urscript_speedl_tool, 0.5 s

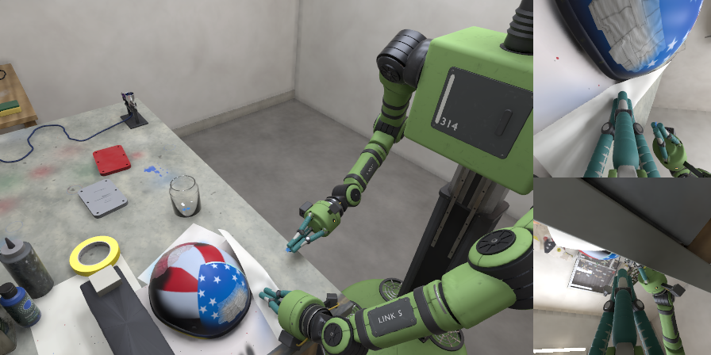R 68 667 564, -69 11 -71, 43 86 -28, 3. L 4 689 443, -58 47 67, -41 -87 27, 3. Camera 708, 0 62 78, 100 -1 0

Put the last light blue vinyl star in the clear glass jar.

speedl(in_tool([0.003, -0.003, 0.004, 0.00, 0.00, 0.00]), a=5) # right
rq_move(255) # right
speedl(in_tool([0.000, 0.000, 0.000, 0.00, 0.00, 0.00]), a=5) # left
rq_move(238) # left
